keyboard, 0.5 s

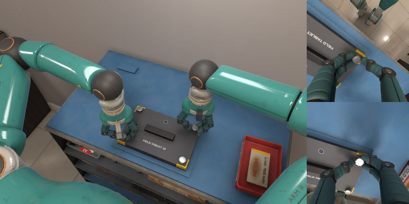R 106 646 398, 0 100 0, 100 0 -6, 15, tips 0 -16 145, 12 16 148, -12 17 147. L -121 647 374, 0 100 1, -98 0 -18, 15, tips 0 16 145, 12 -16 147, -12 -15 147. Base. Camera 700, -3 79 61, 100 4 0

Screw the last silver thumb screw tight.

R> d2 r1 s2 q62 z9 thumb 0 -4 0 index 0 3 -1 middle 0 2 0 L> d2 r1 s2 q62 z10 thumb 0 4 0 index 0 -2 0 middle 0 -3 0
